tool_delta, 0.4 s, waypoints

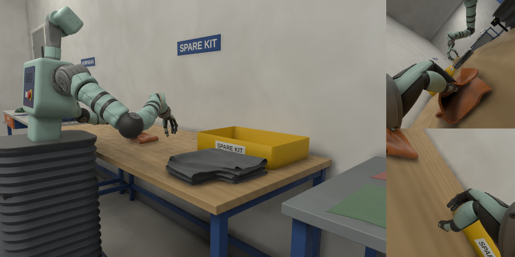R -113 243 1364, 7 99 12, 48 -14 87, 37, tips 13 14 104, 17 64 105, 3 64 105. L -346 304 1698, 39 76 -51, -47 65 60, 0, tips 11 -33 106, 16 -45 106, 3 -43 106. Base. Camera 349, 0 16 99, 100 0 0

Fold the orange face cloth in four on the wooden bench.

R500500500500500500501t500500500i500500500m500501500 L497500499493504507501t504480493i501514495m501505497 B500500500
